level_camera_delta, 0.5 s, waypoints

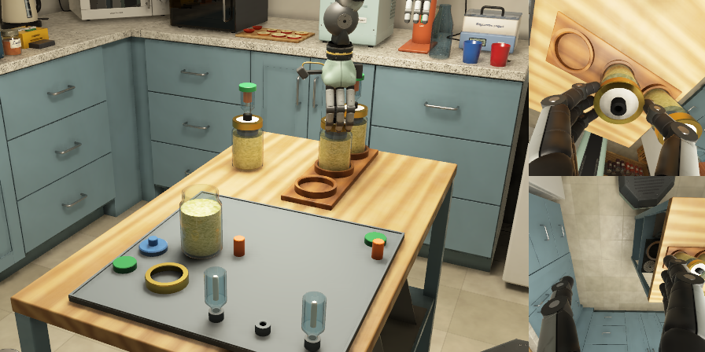R 431 283 1769, 0 100 0, -33 0 -94, 126, tips 0 -75 145, 23 74 147, 0 74 147, -23 74 147. L 175 472 1403, 2 100 -1, -2 1 100, 68, tips 0 46 145, 23 -32 146, 0 -39 146, -23 -33 147. Base. Camera 615, 0 40 92, 100 -1 0

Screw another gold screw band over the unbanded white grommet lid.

R500500501 L498502502500608500486t500497500i500501500m500501500r500501500 B500500500
